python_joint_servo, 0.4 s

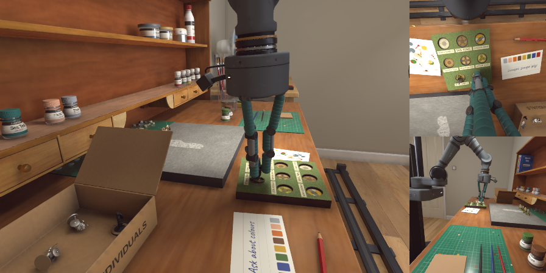R joints 10 -26 21 112 -17 59 141, 516 52 48, -6 -4 -100, -65 76 1, 14. Torso joints 604. Base. Camera 489 464 245, 28 -90 -32, -96 -29 -2
arm.servo_j([0.177, -0.453, 0.374, 1.949, -0.301, 1.034, 2.454])
arm.gripper.move(0.014)
torso.move(0.604)
base.move(0.000, 0.000, 0.000)

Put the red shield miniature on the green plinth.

arm.servo_j([0.101, -0.392, 0.538, 1.717, -0.445, 1.322, 2.407])
arm.gripper.move(0.010)
